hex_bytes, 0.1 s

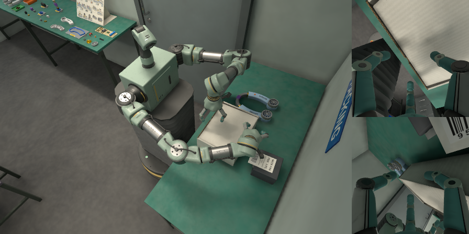R 298 925 539, 38 64 66, -92 29 26, 68, tips 0 -42 146, 36 21 147, -36 21 146. L 102 907 647, 0 100 0, 82 0 -58, 96, tips 0 56 146, 49 -28 147, -48 -28 147. Base. Camera 1038, -8 81 58, 99 10 0

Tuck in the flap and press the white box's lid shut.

7E584881080080080085E800800800800800800800800800800800800800800800527800800800800800800800800800800800800
